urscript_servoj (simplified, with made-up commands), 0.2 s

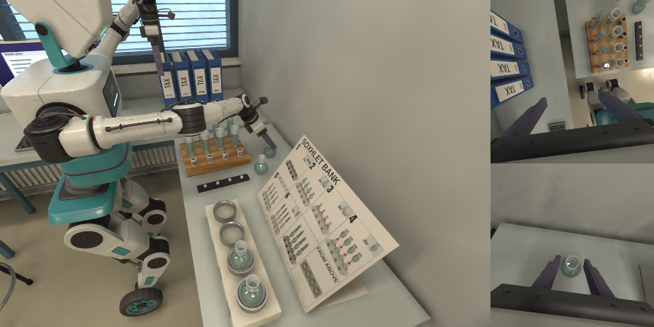R joints 90 -1 -109 48 -108 55 61, 719 -13 79, 57 0 -82, 0 -100 0, 58. L joints 137 67 -94 117 -53 115 -121, 300 299 352, 0 0 -100, 0 -100 0, 128. Torso joints 324. Base. Camera 322 -805 672, 25 73 -63, 95 -31 2
right: servoj([1.5647, -0.0233, -1.9029, 0.8321, -1.8899, 0.9583, 1.0669])
right: rq_move(140)
left: servoj([2.3937, 1.1630, -1.6326, 2.0428, -0.9231, 2.0128, -2.1204])
left: rq_move(0)
set_torso([0.324])
set_base([0.000, 0.000, 0.0000])

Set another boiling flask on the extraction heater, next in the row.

right: servoj([1.5648, -0.0225, -1.9028, 0.8330, -1.8900, 0.9582, 1.0671])
right: rq_move(220)
